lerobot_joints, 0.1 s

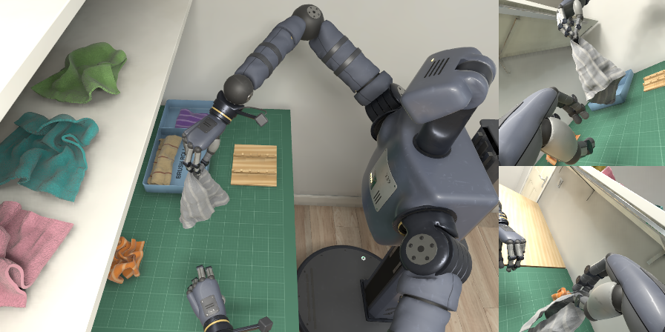R joints 123 34 -115 101 99 -26 20, 580 -8 1137, 22 26 -94, 61 72 34, 0, tips 16 42 122, 23 56 125, 6 56 124, -10 43 56, -22 42 51. L joints 41 62 -52 93 146 -41 -78, 545 204 937, 20 -62 -76, -40 66 -64, 29, tips 15 -25 124, 23 -69 125, 7 -70 125, -10 -40 66, -22 -39 59. Torso joints 675. Base. Camera 427 546 1840, 3 -63 -78, -100 -5 0
{"right_j1.pos": 123.4, "right_j2.pos": 34.4, "right_j3.pos": -114.7, "right_j4.pos": 101.1, "right_j5.pos": 99.0, "right_j6.pos": -25.7, "right_j7.pos": 20.4, "right_grip.pos": 0, "right_thumb_x.pos": 15.7, "right_thumb_y.pos": 42.5, "right_thumb_z.pos": 122.2, "right_index_x.pos": 23.2, "right_index_y.pos": 55.7, "right_index_z.pos": 124.9, "right_middle_x.pos": 6.2, "right_middle_y.pos": 55.7, "right_middle_z.pos": 124.1, "right_ring_x.pos": -10.0, "right_ring_y.pos": 43.3, "right_ring_z.pos": 55.7, "right_little_x.pos": -21.9, "right_little_y.pos": 42.1, "right_little_z.pos": 51.0, "left_j1.pos": 41.1, "left_j2.pos": 62.1, "left_j3.pos": -52.1, "left_j4.pos": 92.7, "left_j5.pos": 146.3, "left_j6.pos": -41.4, "left_j7.pos": -77.7, "left_grip.pos": 31, "left_thumb_x.pos": 14.8, "left_thumb_y.pos": -25.0, "left_thumb_z.pos": 123.9, "left_index_x.pos": 23.4, "left_index_y.pos": -69.4, "left_index_z.pos": 125.4, "left_middle_x.pos": 6.7, "left_middle_y.pos": -69.5, "left_middle_z.pos": 125.2, "left_ring_x.pos": -9.8, "left_ring_y.pos": -40.2, "left_ring_z.pos": 66.2, "left_little_x.pos": -21.7, "left_little_y.pos": -39.5, "left_little_z.pos": 59.0, "t1.pos": 675.4, "forward.pos": 0.0, "left.pos": 0.0, "turn_left.pos": 0.0}

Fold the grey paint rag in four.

{"right_j1.pos": 127.4, "right_j2.pos": 32.9, "right_j3.pos": -119.1, "right_j4.pos": 103.3, "right_j5.pos": 89.7, "right_j6.pos": -24.2, "right_j7.pos": 34.6, "right_grip.pos": 0, "right_thumb_x.pos": 15.8, "right_thumb_y.pos": 49.0, "right_thumb_z.pos": 120.1, "right_index_x.pos": 22.4, "right_index_y.pos": 51.6, "right_index_z.pos": 123.5, "right_middle_x.pos": 5.8, "right_middle_y.pos": 52.4, "right_middle_z.pos": 122.9, "right_ring_x.pos": -10.2, "right_ring_y.pos": 43.5, "right_ring_z.pos": 55.5, "right_little_x.pos": -21.3, "right_little_y.pos": 41.3, "right_little_z.pos": 51.3, "left_j1.pos": 44.9, "left_j2.pos": 64.0, "left_j3.pos": -57.2, "left_j4.pos": 97.3, "left_j5.pos": 141.7, "left_j6.pos": -33.5, "left_j7.pos": -64.9, "left_grip.pos": 31, "left_thumb_x.pos": 14.9, "left_thumb_y.pos": -24.8, "left_thumb_z.pos": 123.9, "left_index_x.pos": 23.4, "left_index_y.pos": -69.4, "left_index_z.pos": 125.3, "left_middle_x.pos": 6.7, "left_middle_y.pos": -68.5, "left_middle_z.pos": 125.2, "left_ring_x.pos": -9.8, "left_ring_y.pos": -40.1, "left_ring_z.pos": 66.5, "left_little_x.pos": -21.3, "left_little_y.pos": -39.6, "left_little_z.pos": 58.7, "t1.pos": 675.4, "forward.pos": -0.1, "left.pos": 0.0, "turn_left.pos": 0.0}
